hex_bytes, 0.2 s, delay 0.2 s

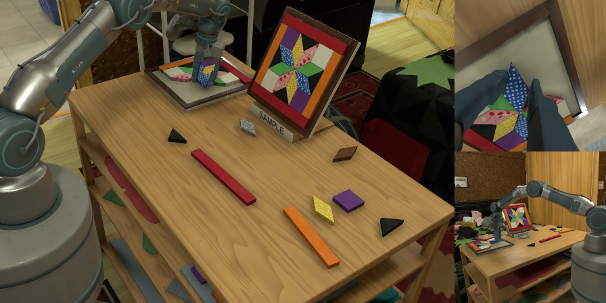R -87 790 1420, -23 97 6, -95 -23 19, 37. Base. Camera 840, 1 61 79, 100 -2 0

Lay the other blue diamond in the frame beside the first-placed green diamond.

7EF7EC83F8008008009F7800800800
